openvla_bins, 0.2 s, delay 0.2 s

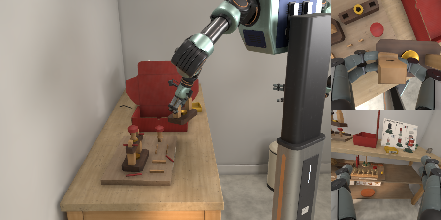R 646 -95 1875, -98 5 20, 14 -56 82, 126, tips 0 -75 146, 12 74 147, -12 74 147. L 51 2 1525, -28 78 56, 54 -35 77, 24, tips 0 23 130, 12 -18 131, -12 -19 131. Base. Camera 727, -5 -94 -35

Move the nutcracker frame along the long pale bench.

127 128 124 129 128 128 255 128 128 128 128 128 128 128 128 128 127 129 124 129 128 128 18 128 128 128 128 128 128 128 128 128 106 155 147
